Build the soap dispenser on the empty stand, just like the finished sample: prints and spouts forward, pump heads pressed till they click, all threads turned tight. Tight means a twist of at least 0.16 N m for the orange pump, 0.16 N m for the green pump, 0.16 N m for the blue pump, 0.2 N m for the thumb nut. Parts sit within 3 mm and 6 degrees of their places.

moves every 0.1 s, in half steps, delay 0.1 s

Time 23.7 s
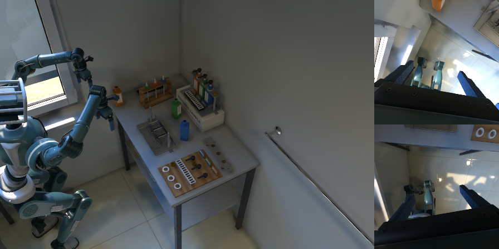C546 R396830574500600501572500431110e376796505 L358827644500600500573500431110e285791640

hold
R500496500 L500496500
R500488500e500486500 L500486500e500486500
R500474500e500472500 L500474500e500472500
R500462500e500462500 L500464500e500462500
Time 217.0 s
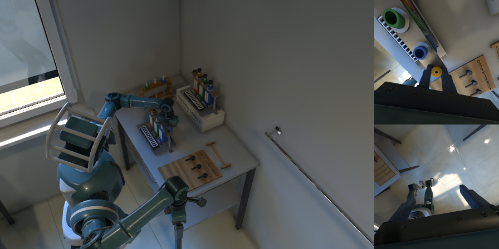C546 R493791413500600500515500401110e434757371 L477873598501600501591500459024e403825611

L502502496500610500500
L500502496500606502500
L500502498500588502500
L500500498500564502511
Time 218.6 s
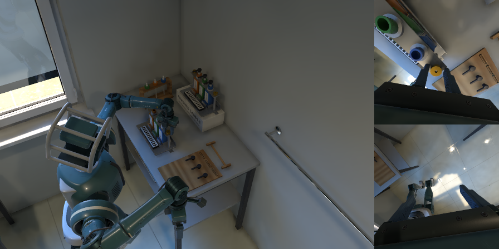C546 R493791413500600500515500401110e434757371 L477873598500600501594500466035e403826611

L500500500500388500500
L500500500500388500500
L500500500500388500500e500496500
L500500500500386498500
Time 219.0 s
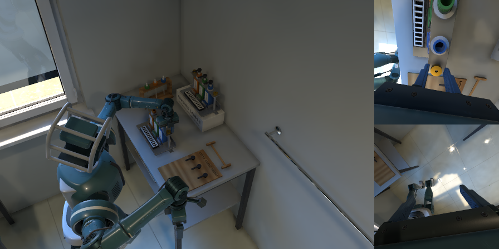C546 R493791413500600500515500401110e434757371 L477873598500600501588500548035e403826611

L500500500500386498500
L500502500500388500500
L500500500500388500500
L500500500500388500500
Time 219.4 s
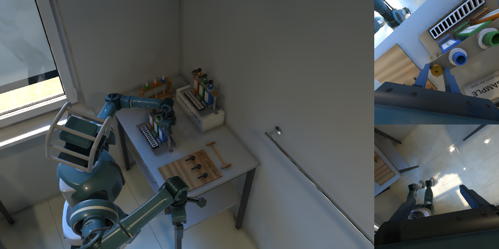C546 R493791413500600500515500401110e434757371 L477873598500600500511500599035e403826611

L500500500500388500500
L500500500500388500500
L500500500500388500500
L500500500500386500500
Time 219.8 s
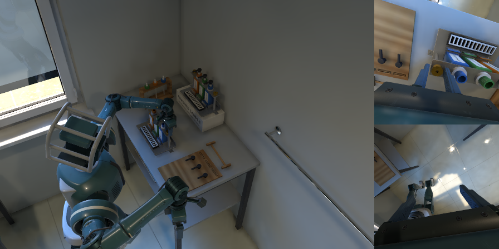C546 R493791413500600500515500401110e434757371 L477873598500600500441500581035e403827611

L500500500500386500500
L500500500500388500500
L500500500500388500500
L500500500500388500500
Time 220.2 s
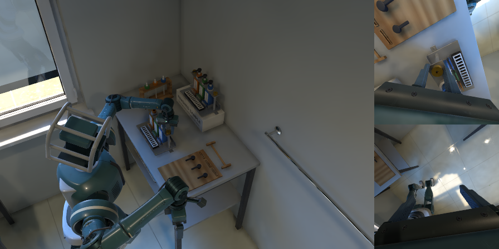C546 R493791413500600500515500401110e434757371 L477873598500600500400500499035e403828610

L500500500500386500500
L500500500500390500500
L500500500500412500500
L500500500500436500479
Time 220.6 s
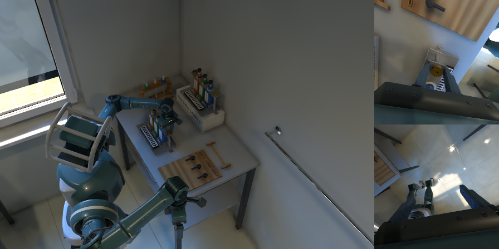C546 R493791413500600500515500401110e434757371 L477873598501600500425501434035e403829610

L500500500500464500500
hold
hold
L500500500
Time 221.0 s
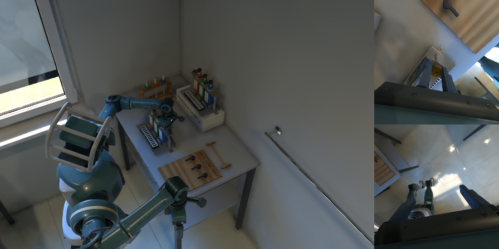C546 R493791413500600500515500401110e434757371 L477873598501600500442501419024e403829610

hold
hold
L500500500500524500500
L500500500500552500500
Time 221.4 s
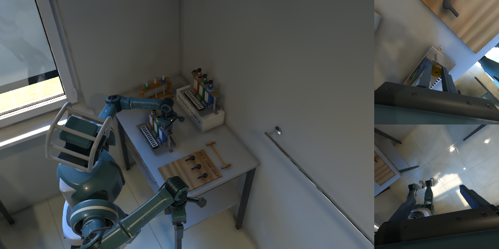C546 R493791413500600500515500401110e434757371 L477873598501600500436501423024e403829610

L500500500500580500500
L500500500500602500500
L500500500500610500500
L502500500500612500500
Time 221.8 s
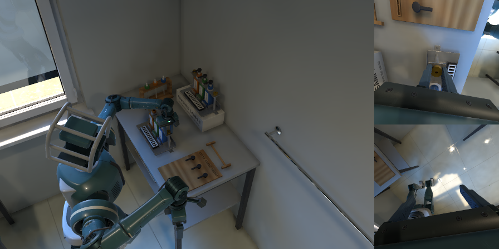C546 R493791413500600500515500401110e434757371 L477873598501600500402501482024e403828610

L502500502500612500500
L502500502500614500500
L502500502500614500500
L502500502500614500500
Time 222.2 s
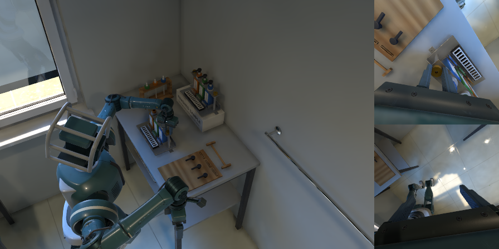C546 R493791413500600500515500401110e434757371 L477873598500600500416500554024e403828611

L504500500500612500500
L504500500500612500500
L504500500500614500500
L504500500500614500500
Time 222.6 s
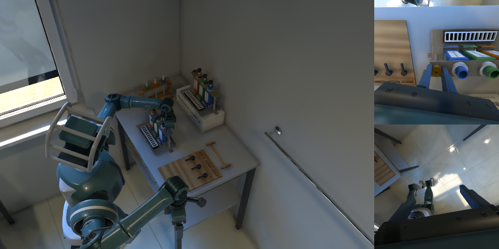C546 R493791413501600500515500401110e434757371 L477873598500600500484500599024e403827611

L504500500500614498500
L504500500500614498500
L504500498500612500500
L504500498500612500500
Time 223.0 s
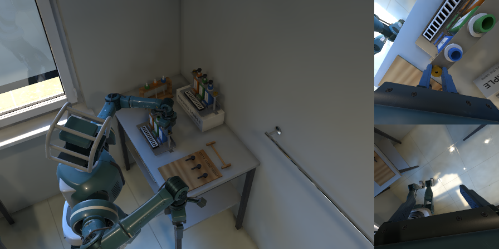C546 R493791413500600500515500401110e434757371 L477873598500600501564500577024e403826611

L504500498500614500500
L504500498498610500500
L504500498498590500500
L502500496500566500500
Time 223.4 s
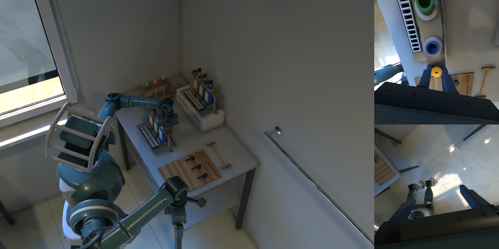C546 R493791413500600500515500401110e434757371 L477873598500600501600500499024e403826611

L502500496500542500500
L502500496498530500500
L502500496498530500500
L502500496500536500500
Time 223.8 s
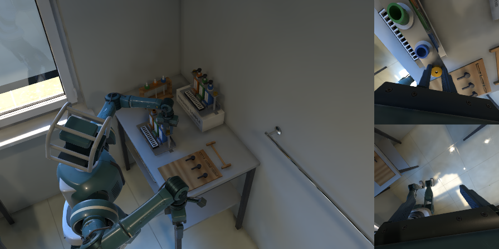C546 R493791413500600500515500401110e434757371 L477873598501600501596500472024e403825611

L502500496500538500500
L502500496498540500500
L502500498500540500500
L502500498500540500500
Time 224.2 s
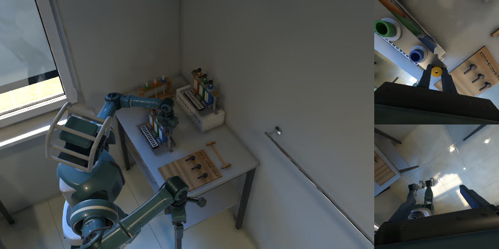C546 R493791413500600500515500401110e434757371 L477873598501600501586500449024e403825611

L502500498500540500500
L502500498500540500500
L502500498500530500500
L500500500500494500500
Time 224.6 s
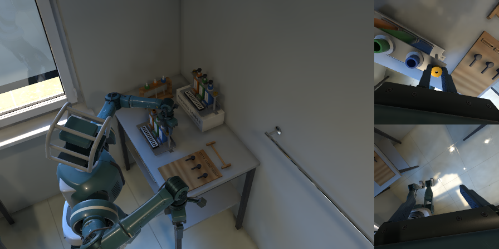C546 R493791413500600500515500401110e434757371 L477873598501600501569500427024e403825611

hold
hold
hold
hold
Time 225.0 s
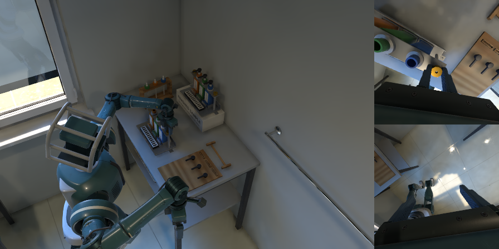C546 R493791413500600500515500401110e434757371 L477873598501600501571500430024e403825611

L500500500500496500510
L500500500500496500508
L500500500500498500500
hold
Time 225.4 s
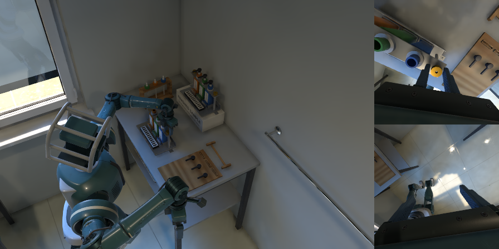C546 R493791413500600500515500401110e434757371 L477873598501600501572500431032e403825611

hold
hold
R500496500 L500496500
R500482500e500482500 L500482500e500482500
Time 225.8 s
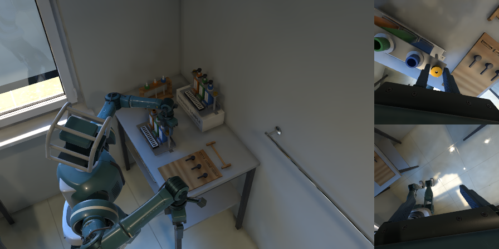C546 R493791413500600500515500401110e434757371 L477873598501600501572500431032e403825611

R500464500e500464500 L500464500e500464500
R500456500e500456500 L500454500e500456500
R500458500e500458500 L500458500e500458500
R500466500e500462498 L500468500e500462500
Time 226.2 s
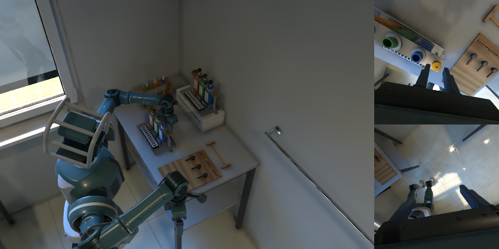C546 R493782413500600500515500401110e434748371 L477864598501600501573500431032e403817611

R500482500 L500484500e500478500
hold
hold
hold
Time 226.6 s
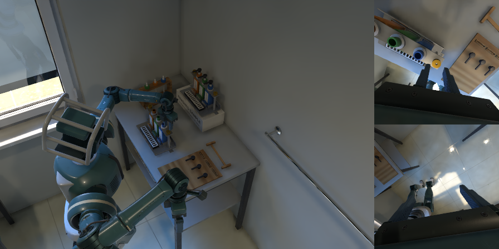C546 R493779413500600501515500401110e434746371 L477862598501600501573500431032e403814611

hold
hold
B500502499
B499506496
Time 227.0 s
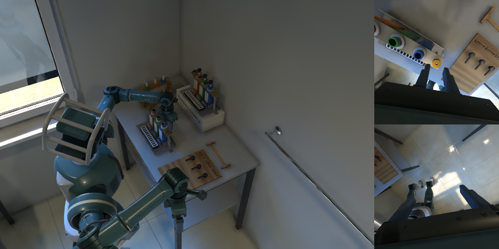C546 R493779413500600501515500401110e434746371 L477862598501600501573500431032e403814611

B497511493
B496516490
B496520487
B495524485
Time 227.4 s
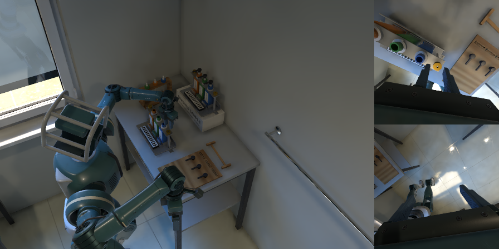C546 R488779416500600501512500401110e429746376 L478862602501600501570500429032e405814617

B494528482
B493531480
B493533479
B493535478
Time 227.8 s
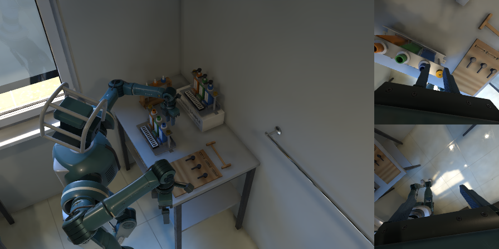C546 R480779423501600501506500400110e418746387 L480862609501600501566500425032e408814629

B493536477
B492537476
B492537476
B493536477
